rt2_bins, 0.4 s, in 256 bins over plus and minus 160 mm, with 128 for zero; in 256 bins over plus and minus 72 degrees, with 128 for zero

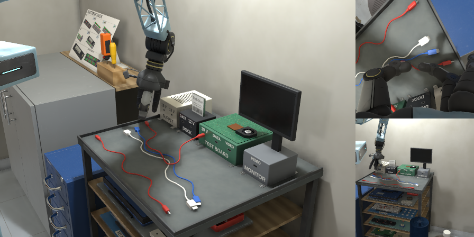R 214 628 75, -10 -29 -95, -48 85 -21, 14, tips 0 -20 158, 30 125 156, 0 18 160, -30 125 157. Base. Camera 1010 -476 676, -46 79 -41, 86 51 0

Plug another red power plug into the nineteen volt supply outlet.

0 128 129 128 129 127 131 232 128 128 128 128 128 128 128 128 128 128 128 128 128 128 128
